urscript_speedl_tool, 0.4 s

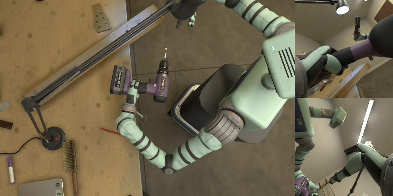R 148 738 407, -25 30 -92, 37 -85 -38, 81, tips 12 -10 103, 18 89 104, 4 89 105. L -34 904 215, 28 60 75, 6 77 -63, 0, tips 13 -37 99, 17 -42 102, 4 -38 98. Camera 1999, 1 99 16, 100 -1 0

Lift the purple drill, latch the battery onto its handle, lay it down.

speedl(in_tool([-0.001, -0.001, 0.000, 0.00, 0.00, 0.00]), a=5) # right
rq_move(0) # right
set_thumb([0.000, 0.000, 0.000]) # right
set_index([0.000, 0.000, 0.000]) # right
set_middle([0.000, 0.000, 0.000]) # right
speedl(in_tool([-0.249, 0.095, -0.065, -0.31, -0.23, -0.60]), a=5) # left
rq_move(255) # left
set_thumb([0.001, 0.000, 0.004]) # left
set_index([-0.001, 0.003, 0.002]) # left
set_middle([0.000, 0.000, 0.000]) # left
